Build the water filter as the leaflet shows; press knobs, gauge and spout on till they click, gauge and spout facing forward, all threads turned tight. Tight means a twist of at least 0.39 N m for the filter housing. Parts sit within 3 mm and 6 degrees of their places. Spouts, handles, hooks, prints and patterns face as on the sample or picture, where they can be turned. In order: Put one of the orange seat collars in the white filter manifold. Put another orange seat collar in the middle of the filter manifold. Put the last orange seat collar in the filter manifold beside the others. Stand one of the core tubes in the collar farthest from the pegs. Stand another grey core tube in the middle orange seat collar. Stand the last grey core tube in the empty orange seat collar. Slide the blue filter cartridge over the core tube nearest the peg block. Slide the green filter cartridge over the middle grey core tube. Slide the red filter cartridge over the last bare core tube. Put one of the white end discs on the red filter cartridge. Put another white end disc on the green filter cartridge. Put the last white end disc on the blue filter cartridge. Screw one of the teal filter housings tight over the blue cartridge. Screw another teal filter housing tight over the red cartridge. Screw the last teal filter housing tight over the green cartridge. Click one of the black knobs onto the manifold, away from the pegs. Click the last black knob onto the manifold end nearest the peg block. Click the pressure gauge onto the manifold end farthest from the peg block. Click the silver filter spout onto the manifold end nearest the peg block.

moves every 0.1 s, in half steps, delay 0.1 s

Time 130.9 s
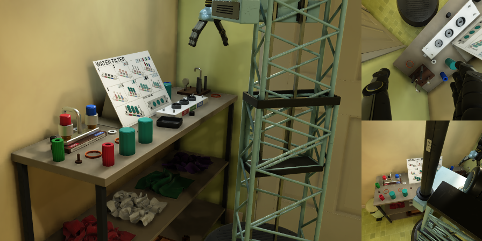C518 R540558770500600500403500475152t500408676i530590678m500590678r470590678e558385722

hold
R500502500
R500510500e500510500
R500522500e500522500
R502532500e500532498
R500540500e500540500
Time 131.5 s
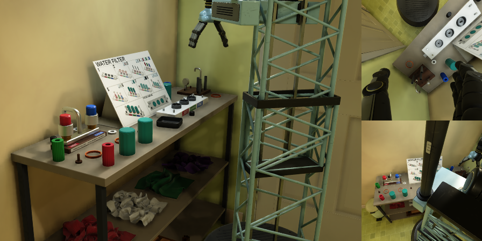C518 R540561770500600500403500475152t500408676i530590678m500590678r470590678e558387722

R500548500e500546504
R500552500e497550508
R500548500e500544504
R500542500e500542500
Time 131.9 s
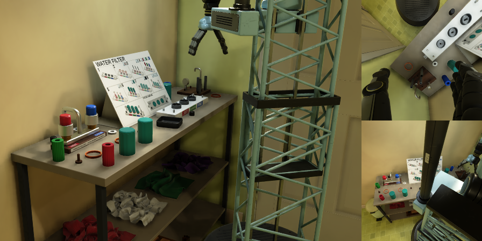C518 R540571770500600500403500475152t500408676i530590678m500590678r470590678e558397723

R502540500e500540498
R500540500e500542500
R500540500e502540498
R500540500e500542498
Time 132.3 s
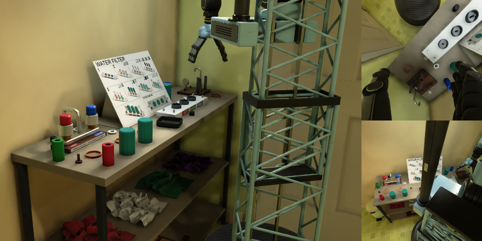C518 R540580770500600500403500475152t500408676i530590678m500590678r470590678e558406723

R502542500e500542500
R500540500e500540500
R500538500e500540498
R500540500e500540498
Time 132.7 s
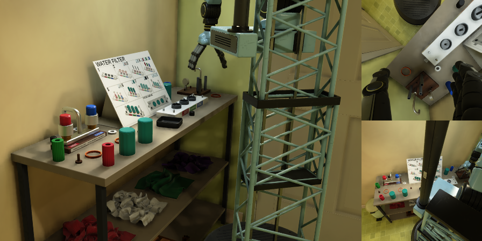C518 R540589770500600500403500475152t500408676i530590678m500590678r470590678e558415723

R500542500e500542500
R500542500e500542500
R500542500e500542500
R500542500e500542500
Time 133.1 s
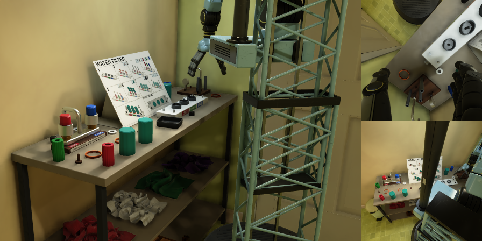C518 R540598770500600500403500475152t500408676i530590678m500590678r470590678e558424723

R500540500e500542500
R500540500e502540500
R502540500e500540500
R502538500e500538498
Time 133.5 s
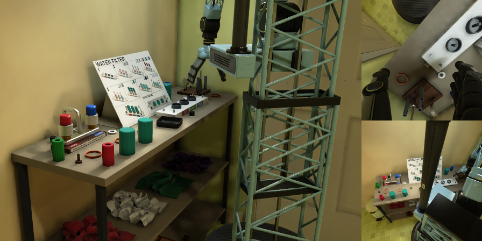C518 R540607770500600500403500475152t500408676i530590678m500590678r470590678e558433723

R500528500e503532492
R500518500e503522492
hold
hold
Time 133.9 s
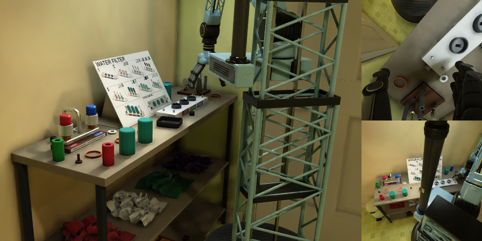C518 R540613770500600500403500475152t500408676i530590678m500590678r470590678e558439722

hold
hold
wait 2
Ri500506497r500506497
Ri500517492r500517492
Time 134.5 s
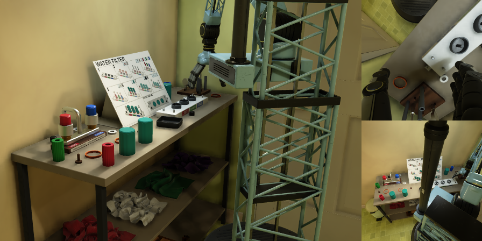C518 R540613770500600500403500475152t500408676i530590678m500590678r470590678e558440722

Ri500522488r500522488
Ri500522487r500522487
Ri500517488r500517488
Ri500513490r500513490
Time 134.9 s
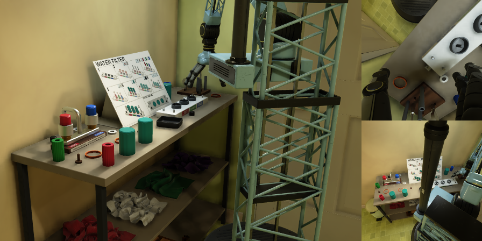C518 R540613770500600500403500475152t500407676i530612667m500590678r470612667e558440722

hold
hold
R500498500500498500500t500502500m500499500
R502496502500496500500t500505500m500495500
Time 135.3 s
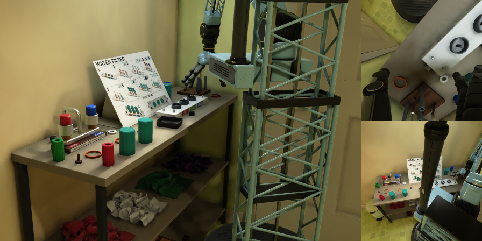C518 R540613770500600500403500475152t500407676i530623658m500590678r470623658e558440722

R504494504500494500500t500508500m500492500
R505494507500492500500t500510500m500490500
R507494511500486500500t500510499m500490499
R508494517500480500500t500509499m500490499
